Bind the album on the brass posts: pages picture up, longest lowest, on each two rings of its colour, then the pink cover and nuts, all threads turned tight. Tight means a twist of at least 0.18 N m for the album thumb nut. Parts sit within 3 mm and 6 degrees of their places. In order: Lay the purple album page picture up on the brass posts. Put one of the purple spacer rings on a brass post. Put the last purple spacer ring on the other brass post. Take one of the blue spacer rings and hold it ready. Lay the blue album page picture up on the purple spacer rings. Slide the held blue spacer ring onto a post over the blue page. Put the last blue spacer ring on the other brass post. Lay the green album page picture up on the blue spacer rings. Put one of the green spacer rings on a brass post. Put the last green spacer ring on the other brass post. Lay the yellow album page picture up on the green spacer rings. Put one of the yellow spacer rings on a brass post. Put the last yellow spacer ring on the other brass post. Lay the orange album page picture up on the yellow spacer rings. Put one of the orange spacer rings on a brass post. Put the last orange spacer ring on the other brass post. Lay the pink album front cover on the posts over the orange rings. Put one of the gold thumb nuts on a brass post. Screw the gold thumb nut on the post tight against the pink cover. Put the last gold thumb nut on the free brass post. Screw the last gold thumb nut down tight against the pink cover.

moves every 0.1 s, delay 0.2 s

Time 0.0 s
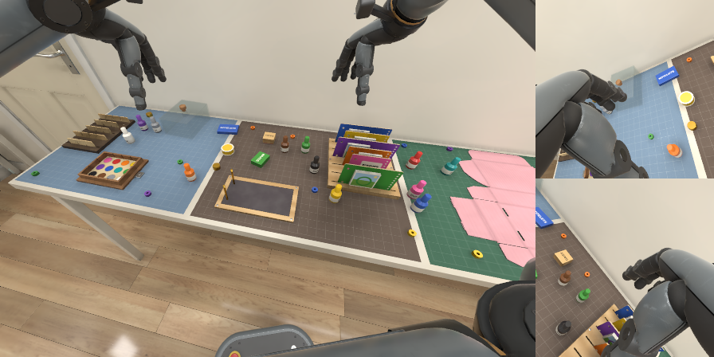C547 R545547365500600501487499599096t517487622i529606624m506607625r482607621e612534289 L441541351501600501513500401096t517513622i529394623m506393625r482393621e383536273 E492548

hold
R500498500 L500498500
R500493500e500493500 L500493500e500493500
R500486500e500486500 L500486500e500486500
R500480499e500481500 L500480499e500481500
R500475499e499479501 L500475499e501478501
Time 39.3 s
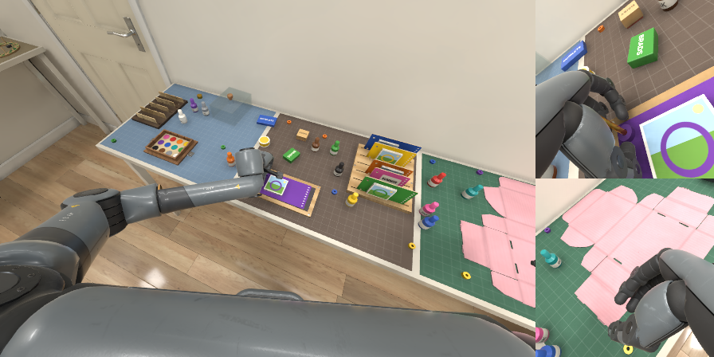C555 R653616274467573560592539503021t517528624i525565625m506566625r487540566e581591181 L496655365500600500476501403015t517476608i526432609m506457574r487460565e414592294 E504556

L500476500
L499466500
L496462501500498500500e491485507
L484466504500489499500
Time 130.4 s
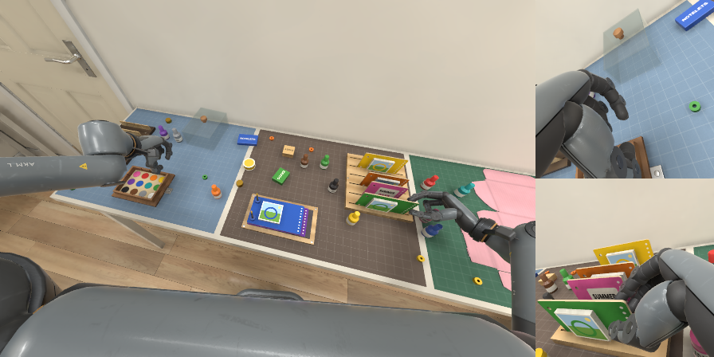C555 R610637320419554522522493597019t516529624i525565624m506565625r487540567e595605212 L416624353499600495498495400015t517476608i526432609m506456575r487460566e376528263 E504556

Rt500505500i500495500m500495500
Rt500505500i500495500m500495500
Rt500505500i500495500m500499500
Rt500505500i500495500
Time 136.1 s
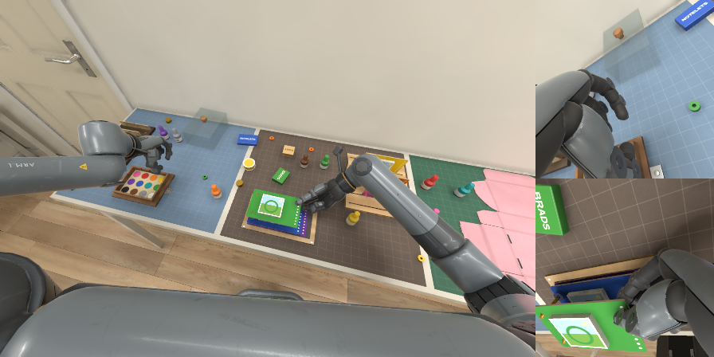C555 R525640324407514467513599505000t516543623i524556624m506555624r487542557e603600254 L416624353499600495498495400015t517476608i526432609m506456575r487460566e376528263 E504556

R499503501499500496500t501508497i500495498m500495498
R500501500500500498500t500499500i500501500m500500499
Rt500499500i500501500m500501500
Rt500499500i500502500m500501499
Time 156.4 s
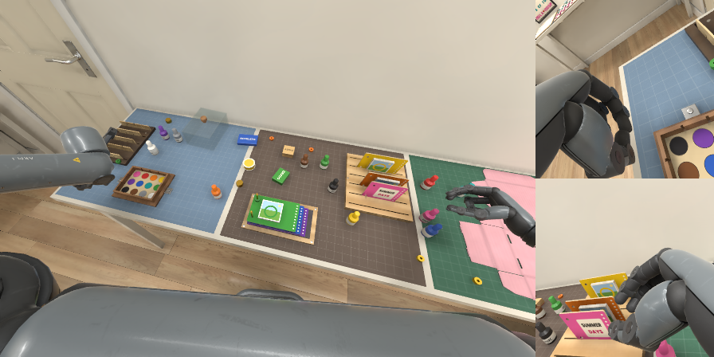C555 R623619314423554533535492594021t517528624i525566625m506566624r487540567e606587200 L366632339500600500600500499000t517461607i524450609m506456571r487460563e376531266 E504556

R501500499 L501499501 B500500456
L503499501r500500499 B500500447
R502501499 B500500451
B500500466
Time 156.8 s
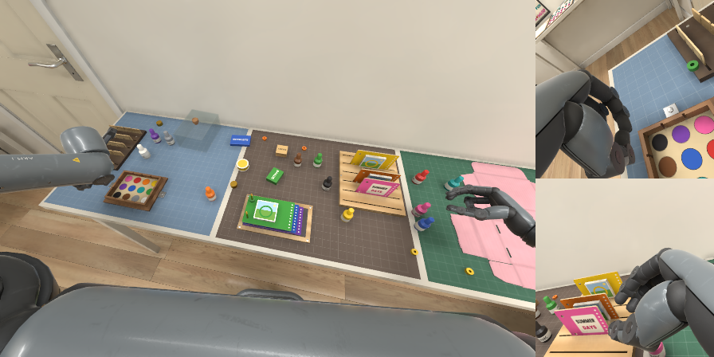C555 R624618314423554533534492594021t517528624i525566625m506566624r487540567e607587200 L366632339500600500600500499000t517461607i524450609m506456569r487459562e377531266 E504556

hold
R497498501 L496501499
L497501499
hold
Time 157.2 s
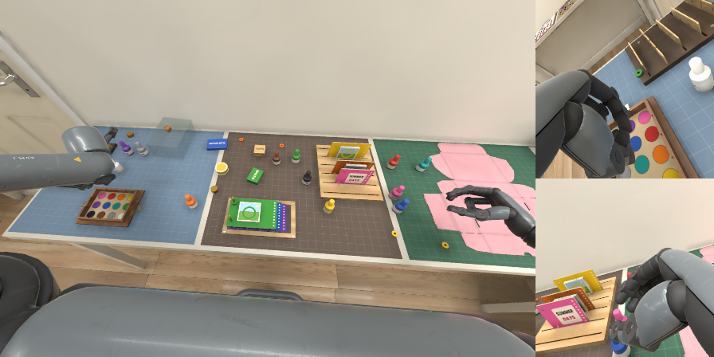C555 R624619314423554533535492593021t517528624i525566625m506566624r487540567e606587200 L366632340500600500600500499000t517461607i524450609m506456569r487459561e376531266 E504556

R501501500
hold
hold
hold
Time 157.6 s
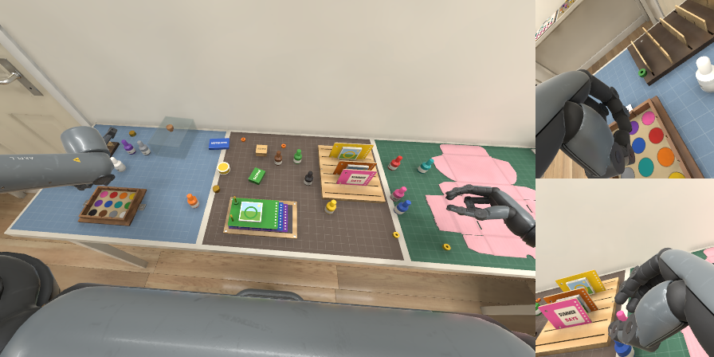C555 R623618314423554533535492594021t517528624i525566625m506566624r487540567e607587200 L366632339500600500600500499000t517461607i524450609m506456569r487459561e377531266 E504556

L489503503500498500500t500499499i500501499
L478506506500495500500t500503500i500496500m500500502r500500502
L466509509500491500500t500510501i501487501m500500504r500501504
L456511512500489500500t500513501i501484501m500500505r500501505
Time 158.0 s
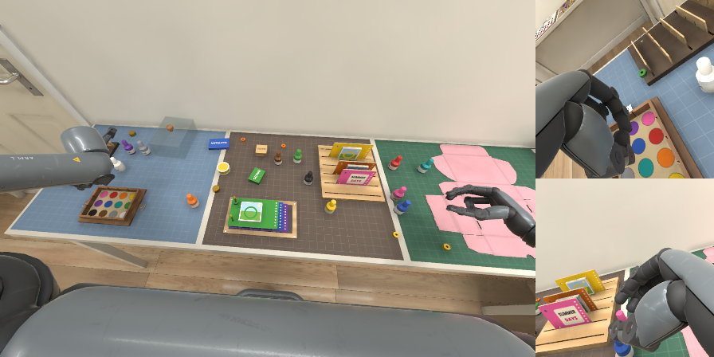C555 R623619314423554533535492594021t517528624i525566625m506566624r487540567e606587200 L365633340500600500600500500000t517461607i524450608m506456569r487459561e377532267 E504556

L449513514500488500500t500511500i501487500m500500504
L447513515500487501500r500500502
L449513515500488501500
L454513515500489501500e516527532
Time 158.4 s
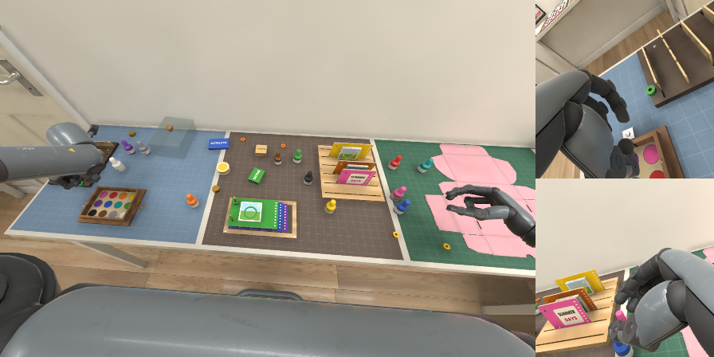C555 R623619314423554533535492594021t517528624i525566625m506566624r487540567e606587200 L350637344501600500599499513009t517471608i526436609m506456573r487460565e378537274 E504556

R500500501 L470515510500492501500
L486516507
L495512502501499501500
hold
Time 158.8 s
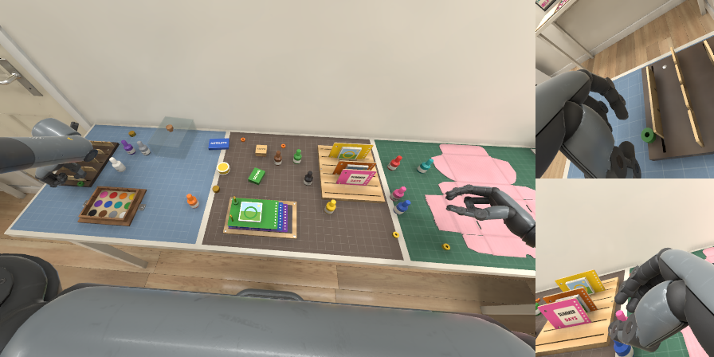C555 R623619314423554533535492594021t517528624i525566625m506566624r487540567e606587200 L329644350501600499595499531015t517475607i526432609m506456575r487460567e384548286 E504556

hold
hold
L501507500
L501514500
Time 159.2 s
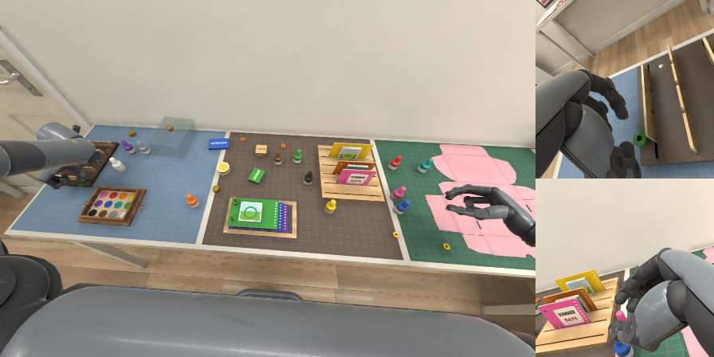C555 R623619315423554533535492594021t517528624i525566625m506566624r487540567e606587201 L327647351500600500595500532015t517475607i526432609m506456575r487460567e385551288 E504556

L501517500
L500515500
L501512500
R500500499 L500508500
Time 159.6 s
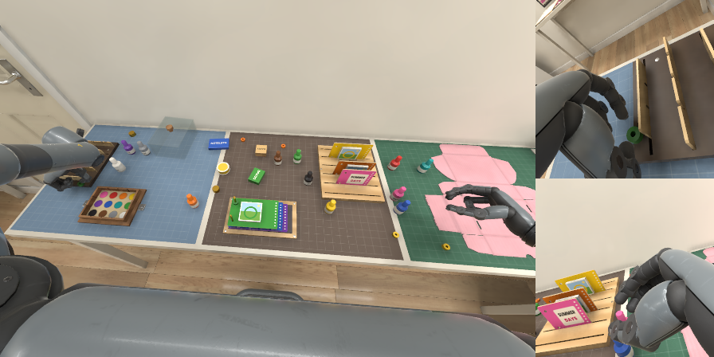C555 R623619314423554533535492594021t517528624i525566625m506566624r487540567e606587200 L328651351500600500595500532015t517475607i526432609m506456575r487460567e386554289 E504556

L500505500
hold
Li500500501
Lt501498501i500502501
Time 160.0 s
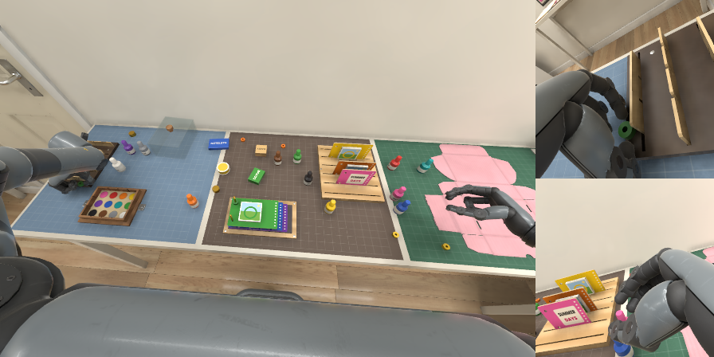C555 R623619314423554533535492594021t517528624i525566625m506566624r487540567e606587200 L327655351500600501595500532014t517475607i526432608m506456575r487460567e387558290 E504556

Lt500496501i499504501
Li499504500
Lt500497500i500505500
Lt500498500i499505500
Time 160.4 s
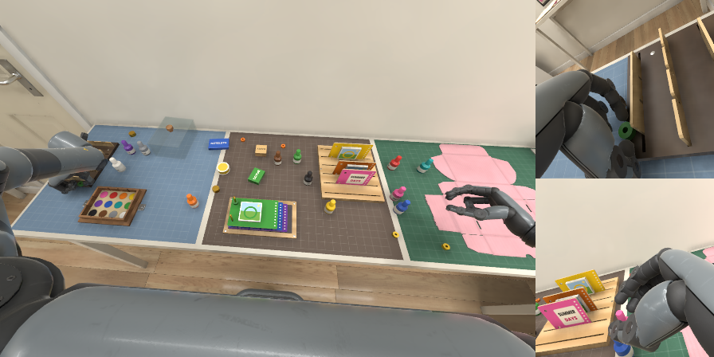C555 R623619314423554533535492594021t517528624i525566625m506566624r487540567e606587200 L327655351500600501595500532011t517473607i526435609m506456575r487460567e387557290 E504556

Lt500498500
Lt500498500i499504500
Lt500501500i500501500
Lt501499499i500502499m500500498r500500498
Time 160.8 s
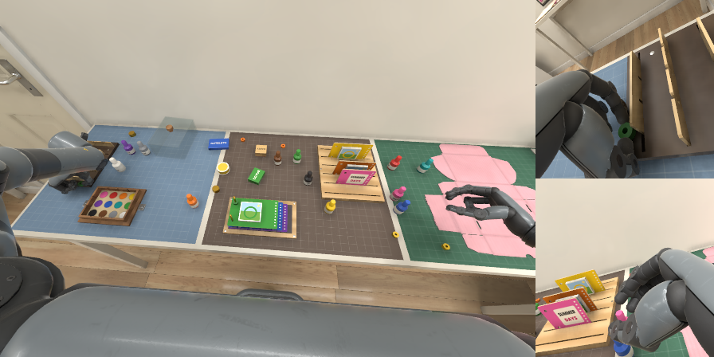C555 R623619314423554533535492594021t517528624i525566625m506566624r487540567e606587200 L327655351500600501595500532006t517471607i525440609m506456575r487460567e387557290 E504556

Lt501498499m500500497r500500497
Lt501497499i500503499m500500497r500500497
Lt500497500m500500497r500500497
Lm500500497r500500497
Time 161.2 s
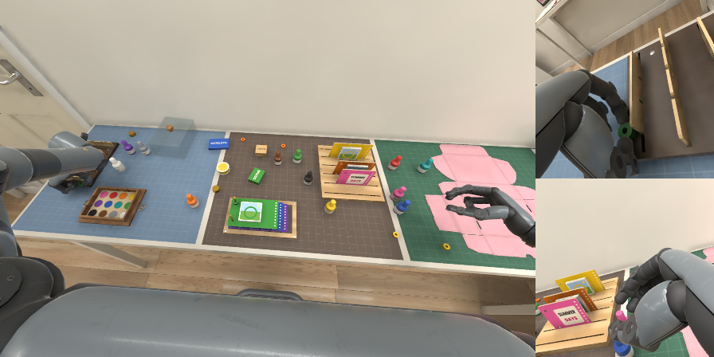C555 R623619314423554533535492594021t517528624i525566625m506566624r487540567e606587200 L327655351500600501595500532005t517470606i525440608m506456572r487460564e388558290 E504556

hold
Li500504499m500500497r500500497
L501502500
L501497500m500500497r500499498
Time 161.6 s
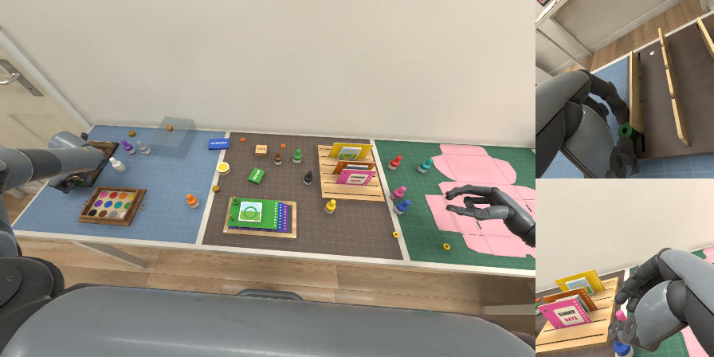C555 R623619314423554533535492594021t517528624i525566625m506566624r487540567e606587200 L327655351500600501595500532005t517470607i525440608m506456569r487460561e387558290 E504556

L501491500
L500480500
L503472499500501500500t501497499r500499499
L516467497500505500500
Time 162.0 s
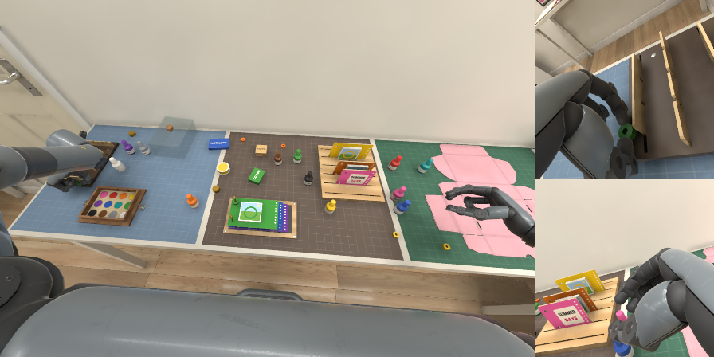C555 R623619314423554533535492594021t517528624i525566625m506566624r487540567e606587200 L328652351500600500595500532005t517470607i525441609m506456566r487459559e387556289 E504556

L532468495499509500500
L548477494500513499500e488466475
L558488493500517499500
L562494491499518499500
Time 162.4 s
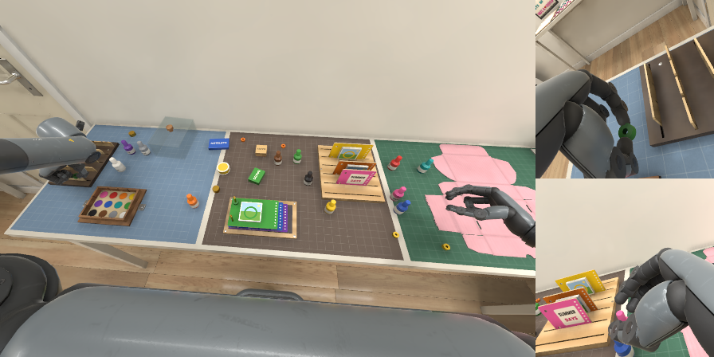C555 R623619314423554533535492594021t517528624i525566625m506566624r487540567e606587200 L334640350499600500597501525005t517470607i525441609m506456566r487458558e381543281 E504556

L562495492499518499500
L562496493500518499500
L562496492500518499500
L561495491500518499500
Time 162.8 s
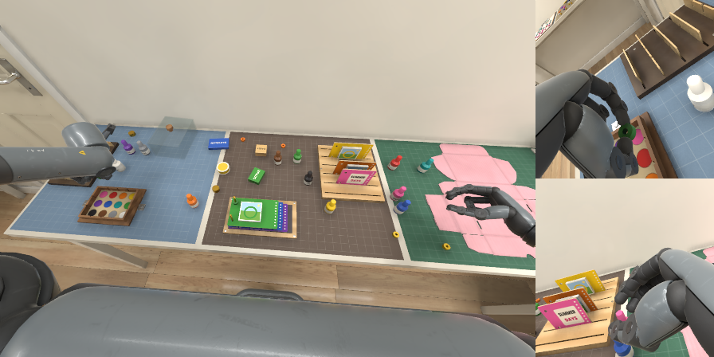C555 R623618314423554533535492594021t517528624i525566625m506566624r487540567e606587200 L363635346500600500600500496005t517470607i525441609m506456566r487458558e378535272 E504556

L562494492500518499500e501496500
L562495493500518500500
L561495493499518500500
L560495492499518499500
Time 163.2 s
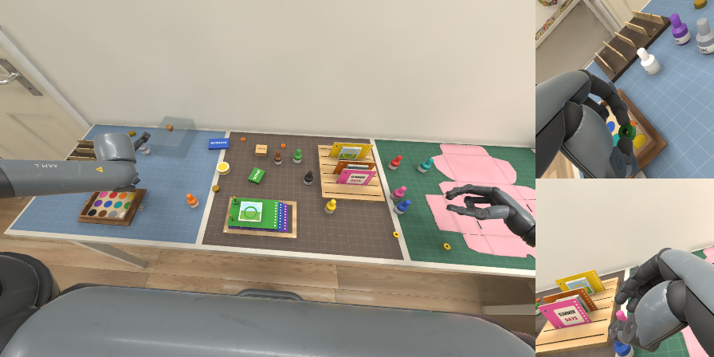C555 R623618314423554533535492594021t517528624i525566625m506566624r487540567e606587200 L386633343500600500596500473005t517470607i525441609m506456566r487458558e377533270 E504556

L561494492500518499500
L560494492500518499500
L560495492500518499500e509505522
L561495493500518500500
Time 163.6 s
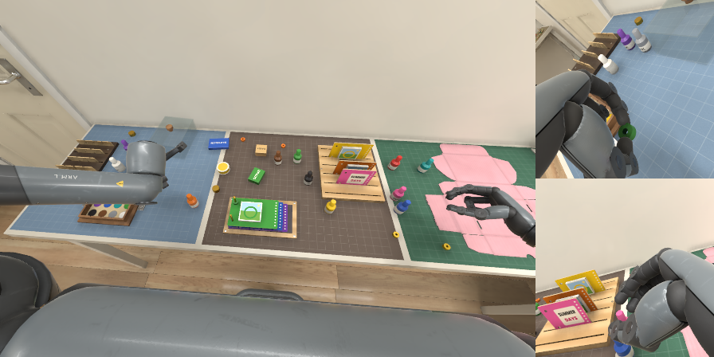C555 R623618314423554533535492594021t517528624i525566625m506566624r487540567e606587200 L416631340500600500584500445005t517470607i525441609m506456566r487458558e379534274 E504556

L561494493500518500500
L560495493499518499500
L560494493499518499500e522508532
L561494492500518500500e527509535
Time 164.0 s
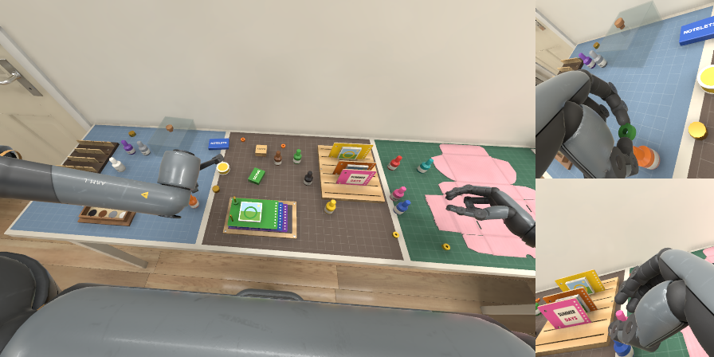C555 R623619314423554533535492594021t517528624i525566625m506566624r487540567e606587200 L442629336500600500566500425005t517470607i525441609m506456566r487458558e383538285 E504556

L560494492500518500500e529510533
L559495493500517500500e532510532
L555495493500516499500e533508529
L545495494500514499500e528505522
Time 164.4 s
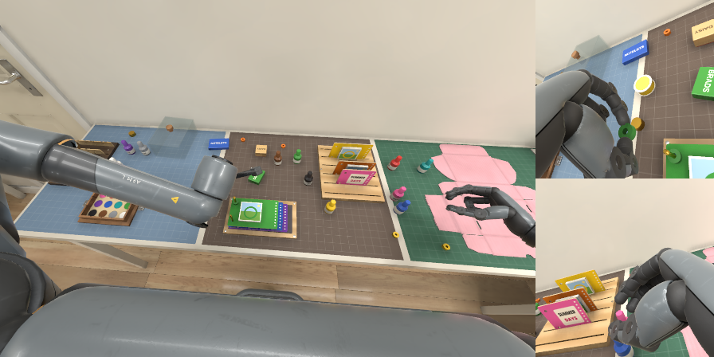C555 R623619314423554533535492594021t517528624i525566625m506566624r487540567e606587200 L469626333499600500543500410005t517470607i525441609m506456566r487458558e394543299 E504556

L531497496500510499500e520502514
L515499498
L504499499
L500500500500500500500
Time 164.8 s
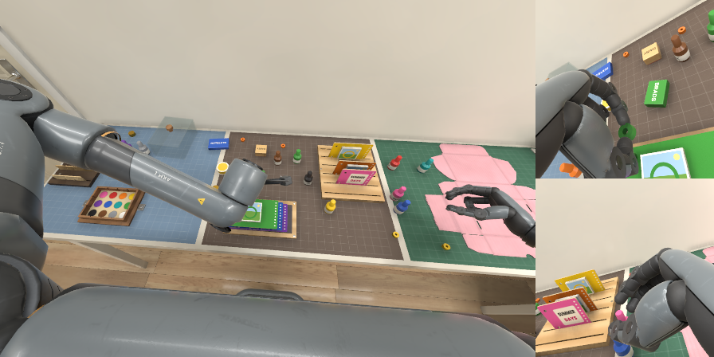C555 R623619314423554533535492594021t517528624i525566625m506566624r487540567e606587200 L485625331500600500528500404005t517470607i525441609m506456566r487458558e407545309 E504556

hold
hold
B500500502
B500500512
B500500529
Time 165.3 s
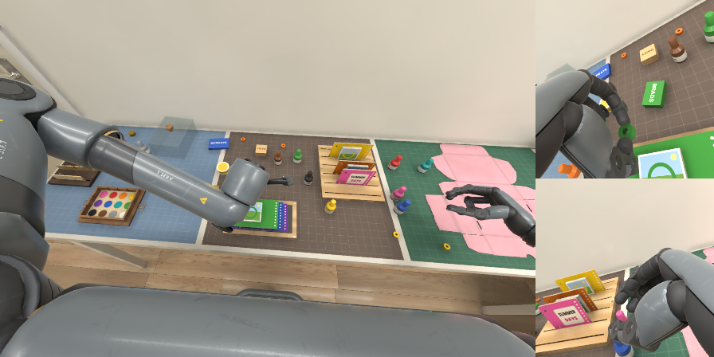C555 R623618314423554533535492594021t517528624i525566625m506566624r487540567e606587200 L487624331500600500527500404005t517470607i525441609m506456566r487458558e408545310 E504556

B500500547
R498499501 L498500500 B500500554
B500500548
B500500531
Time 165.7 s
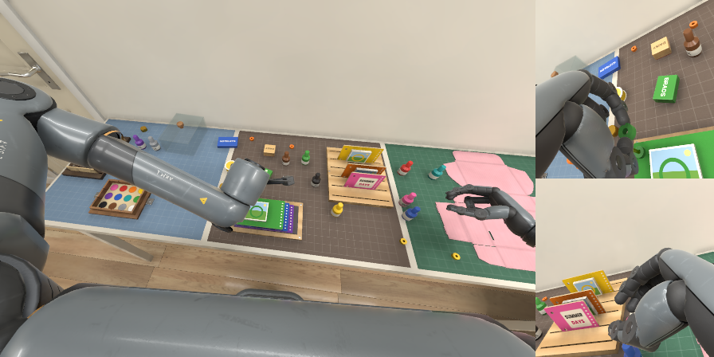C555 R623619314423554533535492593021t517528624i525566625m506566624r487540567e606587200 L486624331500600500527500404005t517470607i525441609m506456566r487458558e407545310 E504556

hold
R503501498 L503499499
hold
hold
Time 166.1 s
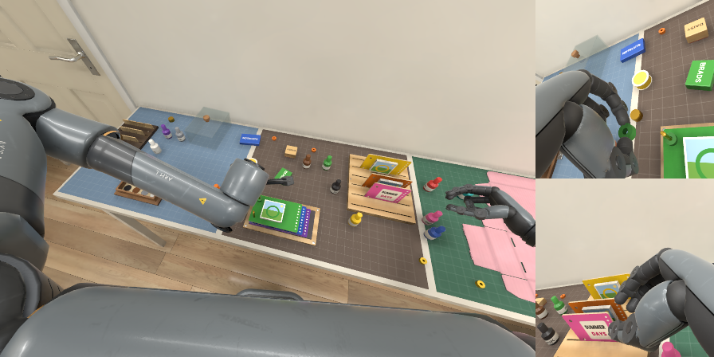C555 R623618314423554533534492594021t517528624i525566625m506566624r487540567e607587200 L487624331500600500527500404005t517470607i525441609m506456566r487458558e408545309 E504556

hold
hold
L499500500500501500500
L500500500
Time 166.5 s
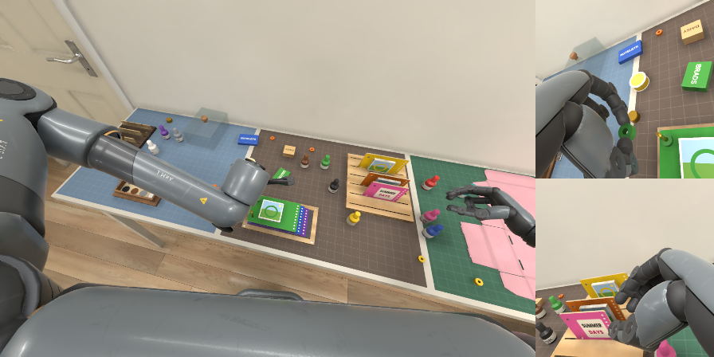C555 R623618314423554533535492594021t517528624i525566625m506566624r487540567e606587200 L487624331500600500527500404005t517470607i525441609m506456566r487458558e408545310 E504556

hold
hold
L499504492
L498509482500499500500
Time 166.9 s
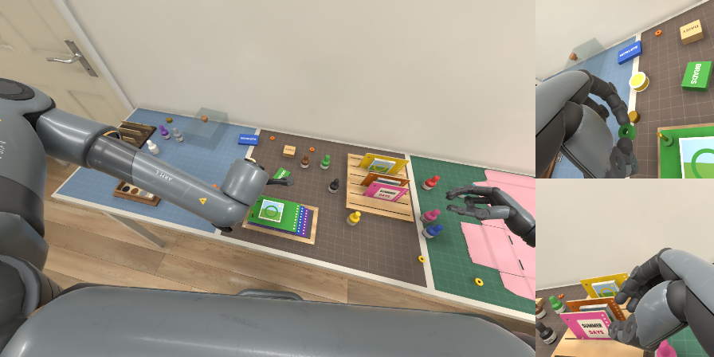C555 R623618314423554533535492594021t517528624i525566625m506566624r487540567e606587200 L487624331500600500526500403005t517470607i525441609m506456566r487458558e407545310 E504556

L497515474
L498520471500499500500
L499520479e507516502
L501518491e507510503
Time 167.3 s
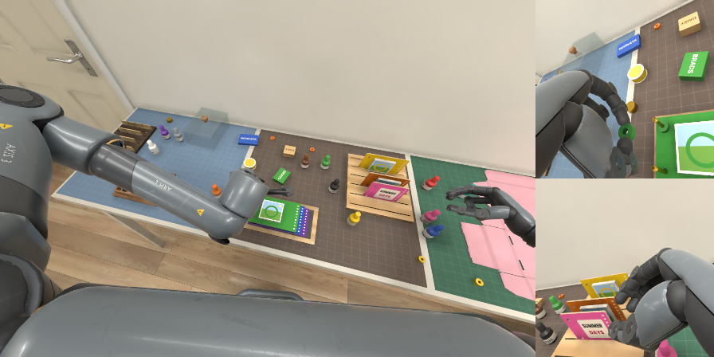C555 R623618314423554533535492594021t517528624i525566625m506566624r487540567e606587200 L486628324500600500527500404005t517470607i525441609m506456566r487458558e408549310 E504556

L501511498
hold
hold
hold
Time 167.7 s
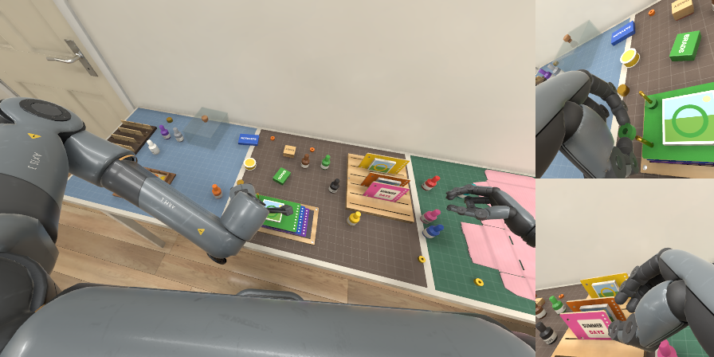C555 R623618314423554533535492594021t517528624i525566625m506566624r487540567e606587200 L486635319500600500527500404005t517470607i525441609m506456566r487458558e410554310 E504556

R500500499 L500504500
L501509500
L501510500
L500508500
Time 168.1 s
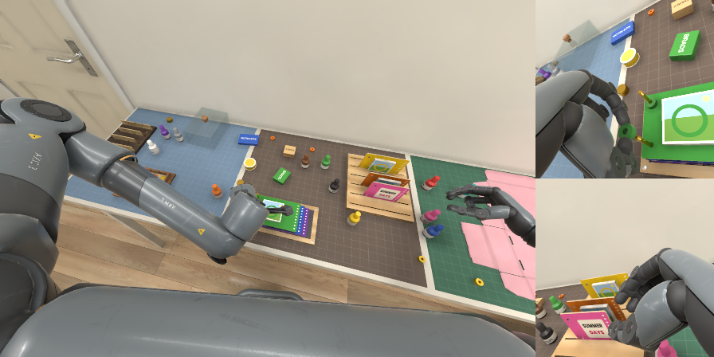C555 R624618314423554533535492594021t517528624i525566625m506566624r487540567e606587200 L486636319500600500527500404005t517470607i525441609m506456566r487458558e410554311 E504556

L499509499
L499512499
L500518500
R500500501 L500522500e505509501
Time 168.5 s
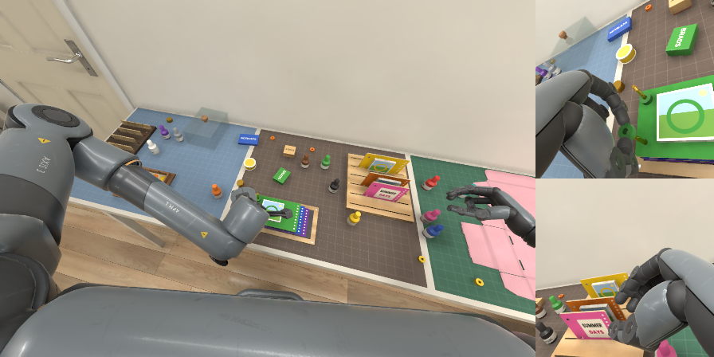C555 R624618314423554533535492594021t517528624i525566625m506566624r487540567e606587200 L486640319500600500527500404005t517470607i525441609m506456566r487458558e411557310 E504556

L500518500
L500511500i500502499
L500506500t500499500i500501500
Lt500501500i500499500
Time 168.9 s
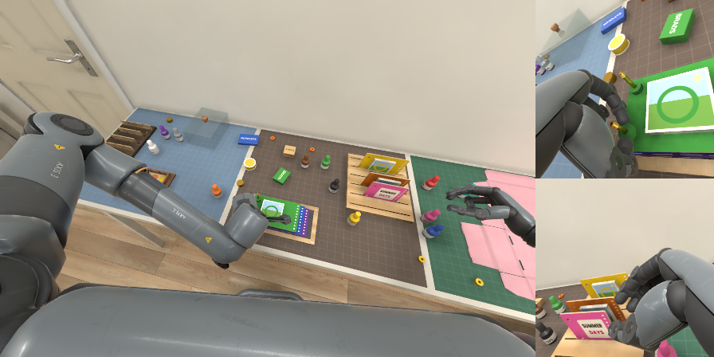C555 R624618314423554533535492594021t517528624i525566625m506566624r487540567e606587200 L486648319500600500527500404005t517470607i525441609m506456566r487458558e413561311 E504556

Lt500502500i500499500
Lt500502500i500498500
Lt500503500i500497500
Lt500505500i501493500m500500501r500500501
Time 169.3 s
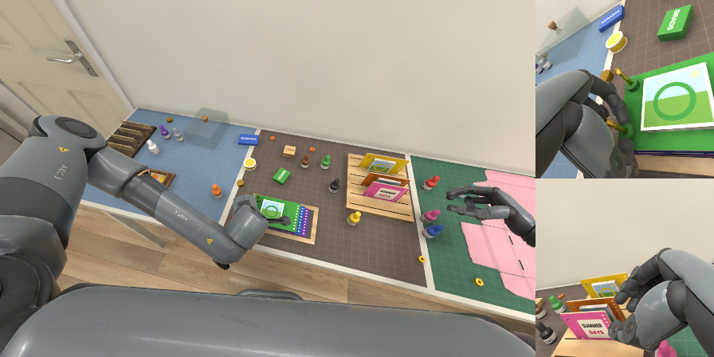C555 R624618314423554533535492594021t517528624i525566625m506566624r487540567e606587200 L486649319500600500527500404007t517471607i525440609m506456566r487458558e413562311 E504556

Lt501503500m500500505r500501505
Lm500500506r500501505
Li500498500m500500506r500501505
Lm500500504r500501504
